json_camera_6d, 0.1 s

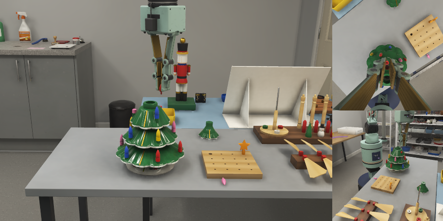R -10 -88 1089, 0 95 31, 73 21 -65, 11. Base. Camera 513, 1 -95 -30
{"arm": {"position": [-0.010, -0.088, 1.089], "rotation": [0.681, -0.225, 0.697, 0.733, 0.209, -0.648], "gripper": 0.011}, "base": [0.000, 0.000, 0.000]}

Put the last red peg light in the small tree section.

{"arm": {"position": [-0.012, -0.088, 1.087], "rotation": [0.673, -0.211, 0.708, 0.739, 0.209, -0.640], "gripper": 0.000}, "base": [0.000, 0.000, 0.000]}
